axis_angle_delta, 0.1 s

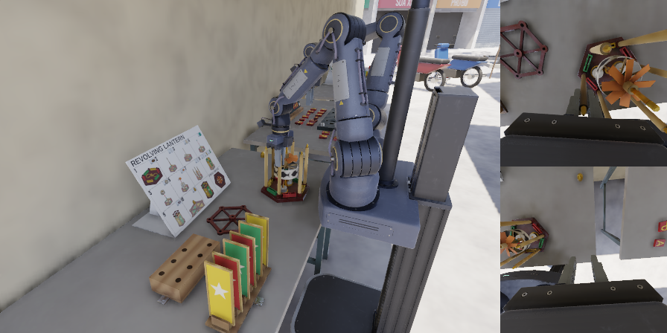R 340 -351 1148, 0 0 -100, 0 -100 0, 28. L 346 29 992, 0 0 -100, -27 -96 0, 13. Base. Camera 8 988 1460, 40 -81 -43, -90 -43 -2

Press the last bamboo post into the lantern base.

left position: 0.0 0.0 -0.1; rotation: -0.98 -0.16 0.14 0.1; gripper: 0.0
base: 0.0 0.0 0.0
